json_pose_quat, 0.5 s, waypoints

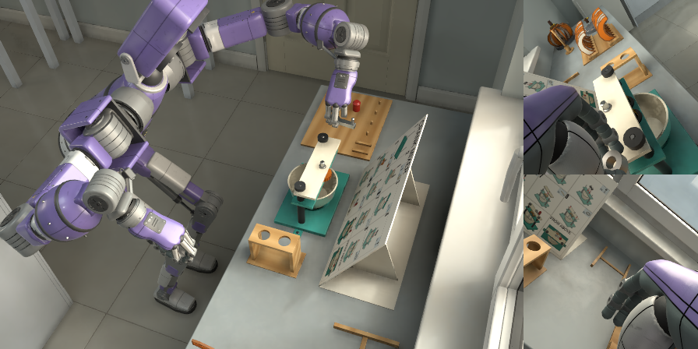R 405 -428 253, 0 -1 -100, 100 9 0, 40, tips 15 19 124, 23 74 125, 6 74 125, -10 40 66. L 590 131 207, 0 0 -100, -8 100 0, 16, tips 15 -30 124, 23 -60 125, 6 -63 125, -10 -43 56. Base. Camera 930 -969 1287, -31 59 -75, 92 38 -8
{"right": {"position": [0.405, -0.428, 0.253], "rotation": [0.001, 0.676, 0.737, -0.003], "gripper": 0.040, "thumb": [0.015, 0.019, 0.124], "index": [0.023, 0.074, 0.125], "middle": [0.006, 0.074, 0.125], "ring": [-0.010, 0.040, 0.066]}, "left": {"position": [0.590, 0.131, 0.207], "rotation": [0.001, 0.038, -0.999, -0.001], "gripper": 0.016, "thumb": [0.015, -0.030, 0.124], "index": [0.023, -0.060, 0.125], "middle": [0.006, -0.063, 0.125], "ring": [-0.010, -0.043, 0.056]}, "base": [0.000, 0.000, 0.000]}

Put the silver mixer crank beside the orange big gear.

{"right": {"rotation": [0.001, 0.676, 0.737, -0.002], "thumb": [0.014, 0.019, 0.124]}, "left": {"position": [0.602, 0.007, 0.224], "rotation": [-0.001, -0.007, -1.000, 0.002], "gripper": 0.002, "thumb": [0.016, -0.044, 0.120], "index": [0.022, -0.053, 0.122], "middle": [0.006, -0.056, 0.122], "ring": [-0.010, -0.042, 0.056]}}
